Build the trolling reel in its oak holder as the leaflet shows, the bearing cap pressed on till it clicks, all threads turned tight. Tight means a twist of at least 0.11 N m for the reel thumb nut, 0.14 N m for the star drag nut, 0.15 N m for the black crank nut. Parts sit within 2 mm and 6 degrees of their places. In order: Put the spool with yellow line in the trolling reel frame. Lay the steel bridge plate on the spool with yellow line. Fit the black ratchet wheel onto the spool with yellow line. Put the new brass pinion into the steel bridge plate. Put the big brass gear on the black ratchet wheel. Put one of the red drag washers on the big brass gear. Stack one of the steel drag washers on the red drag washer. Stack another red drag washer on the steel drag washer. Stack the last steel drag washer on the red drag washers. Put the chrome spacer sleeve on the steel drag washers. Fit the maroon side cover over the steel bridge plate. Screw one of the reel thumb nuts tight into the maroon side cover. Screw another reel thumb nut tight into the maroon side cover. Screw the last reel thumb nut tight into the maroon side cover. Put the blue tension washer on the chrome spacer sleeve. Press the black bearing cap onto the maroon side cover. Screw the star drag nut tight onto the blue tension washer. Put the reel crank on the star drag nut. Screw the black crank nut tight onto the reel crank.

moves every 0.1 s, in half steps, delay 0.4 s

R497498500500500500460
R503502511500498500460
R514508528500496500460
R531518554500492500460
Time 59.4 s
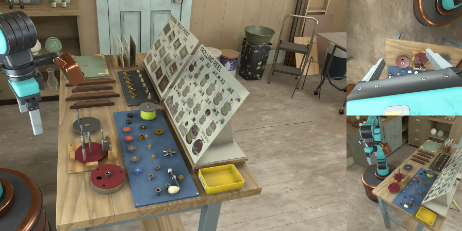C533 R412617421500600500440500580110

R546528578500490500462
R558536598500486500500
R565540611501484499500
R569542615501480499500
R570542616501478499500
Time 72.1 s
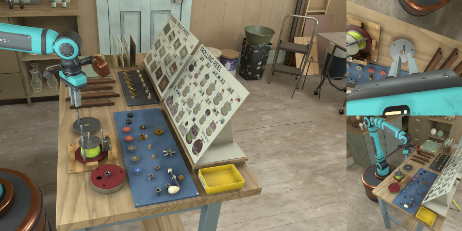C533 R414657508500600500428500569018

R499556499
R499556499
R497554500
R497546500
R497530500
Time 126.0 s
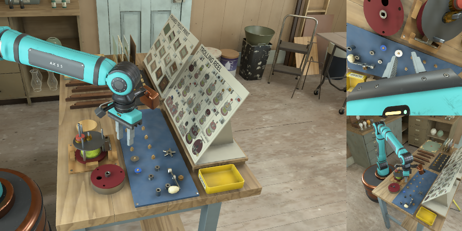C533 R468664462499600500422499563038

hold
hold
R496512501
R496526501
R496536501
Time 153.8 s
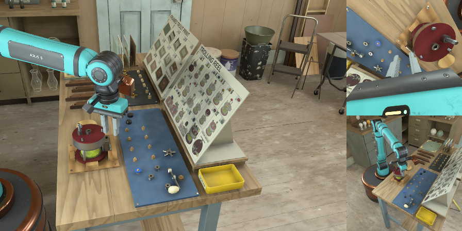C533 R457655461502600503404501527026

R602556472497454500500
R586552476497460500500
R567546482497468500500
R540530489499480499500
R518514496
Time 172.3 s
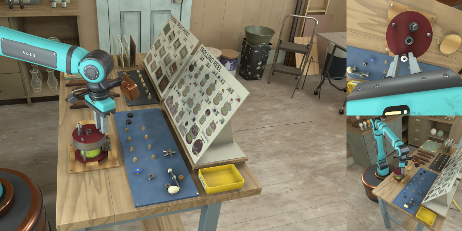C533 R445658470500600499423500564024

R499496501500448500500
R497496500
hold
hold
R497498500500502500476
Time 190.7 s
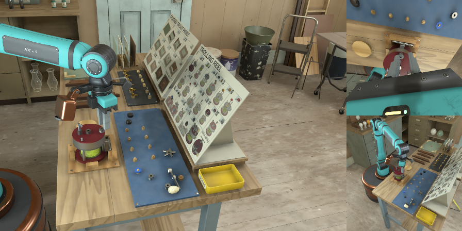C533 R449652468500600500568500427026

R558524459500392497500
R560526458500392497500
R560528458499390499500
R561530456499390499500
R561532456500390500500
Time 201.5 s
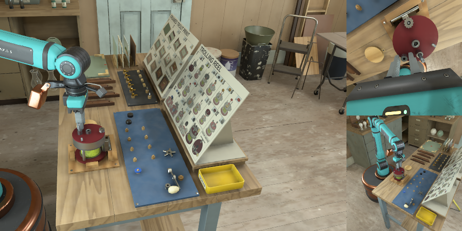C533 R426658475500600500508500400024

R497496500500358500500
R497496500500356500500
R499496501500356500500
R497498500500356497500
R497498500500358497500
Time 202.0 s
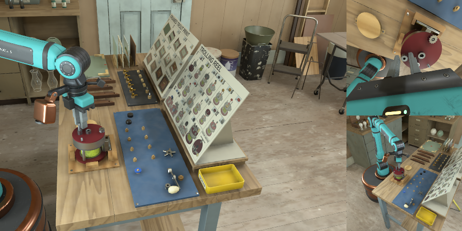C533 R426658475500600500584500445024

R497498500500358497500
R497496500500358500500
R499498501500356500500
R497498500500356500500
R497498500501358499500
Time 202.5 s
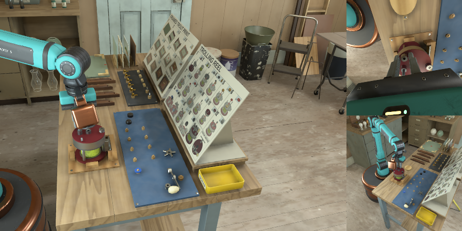C533 R426658475500600500589500545024

R497496500501358499500
R497496500501358499500
R497498500500356500500
R496498501500356500500
R497498500500358500500
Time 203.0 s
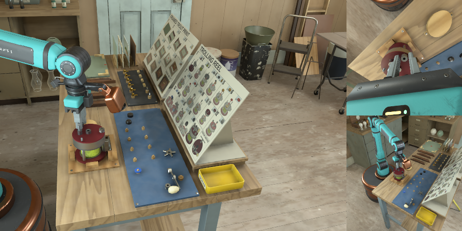C533 R426658475500600500505500600024

R497498500501358501500
R497498500501358501500
R497498500501356501500
R497496500500358500500
R497496500500358500500
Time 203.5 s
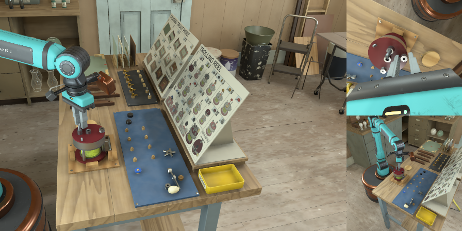C533 R426658475500600500416501554024

R499496501500366500500
R499498501500402500500
hold
hold
hold
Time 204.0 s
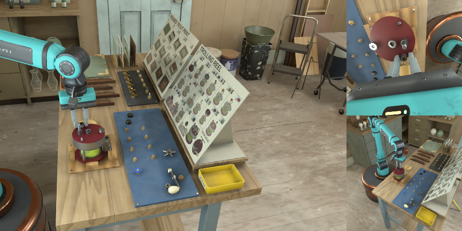C533 R426658475500600500411500455024

hold
R497498500500500500476
hold
hold
hold
R497498500500508500500
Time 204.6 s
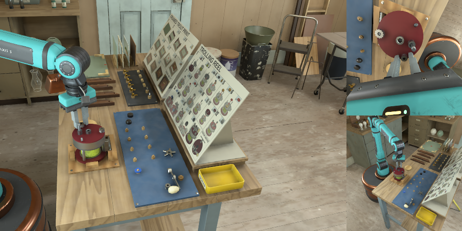C533 R426658475500600500430500429024

R497498500500544500500
R497498500500586500500
R497498500500618500500
R497498500500630500500
R497498500500632500500
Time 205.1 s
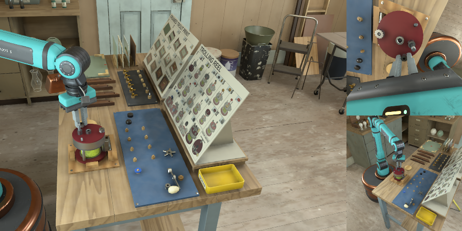C533 R426658475500600500429500430016

R497498500500632500500
R497498500500632500500
R497498500500632500500
R497498500500632500500
R497498500500632500500
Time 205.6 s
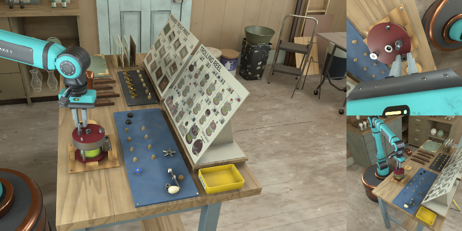C533 R426658475500600500400500498016

R497498500500632500500
R497498500500634500500
R497498500500634500500
R497498500500634500500
R497498500500632500500
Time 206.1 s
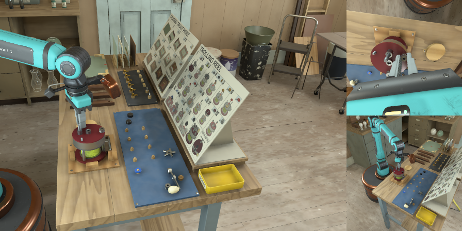C533 R427658475500600500450500586016

R497498500500632500500
R497498500500632500500
R497498500500632500500
R497498500499632501500
R497498500499632501500
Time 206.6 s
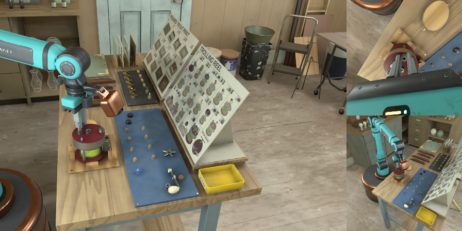C533 R427658475500600500543500590016

R497498500499634501500
R497498500500634500500
R497498500500632500500
R497498500500632500500
R497498500500632500500
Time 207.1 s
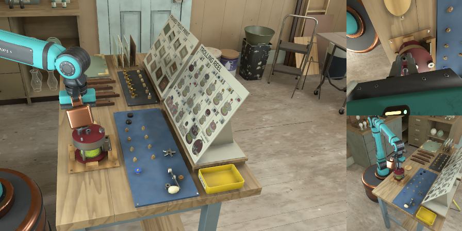C533 R426658475500600500597500525016

R497498500500634500500
R497498500500632500500
R497498500500626500500
R497498500501590501500
R497498500501548501510
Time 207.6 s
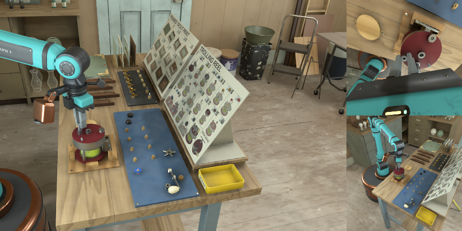C533 R426658475501600500568500427016

R497498500501514501508
hold
hold
R497496500500492500500
R497496500499454499500
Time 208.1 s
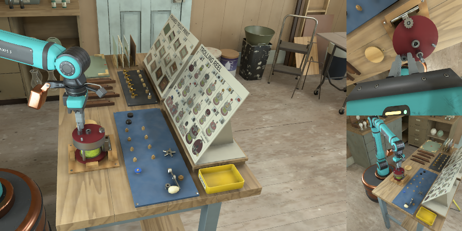C533 R426658475500600500506500400025

R497498500499408499500
R497498503500372500500
R497498503500360500500
R499498501500356500500
R497498500499356499500
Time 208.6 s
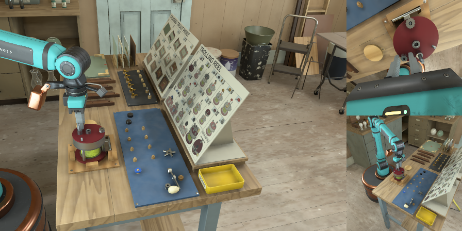C533 R426658475500600500518500402024

R497496500499356499500
R497496500500358500500
R497496500500358500500
R497498500500358500500
R497498500501356499500
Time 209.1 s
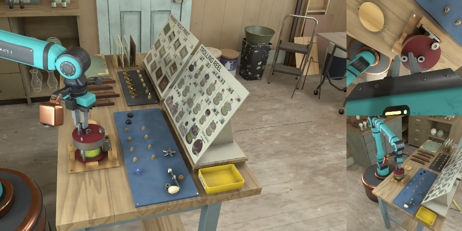C533 R426658475500600500593500464024

R496498501501356499500
R497498500501358499500
R497498500501358499500
R497496500501358499500
R497496500501356499500
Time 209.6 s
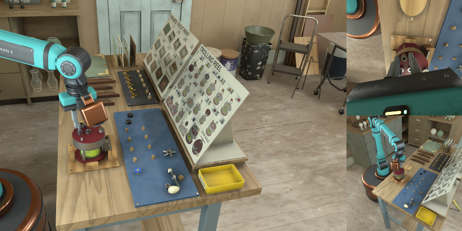C533 R426658475499600500578501563024

R497496500501358499500
R497498500500358500500
R497498500500358500500
R497498500500356500500
R497498500500356500500
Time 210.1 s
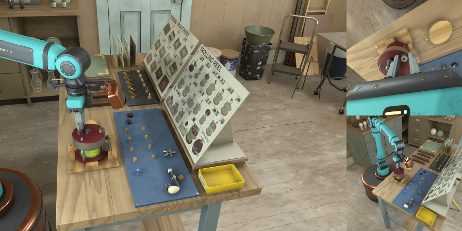C533 R426658475500600500495500600024

R497498500500358500500
R499498501500358500500
R499498501501366501500
R497498500501404501500
R497498500501448501500
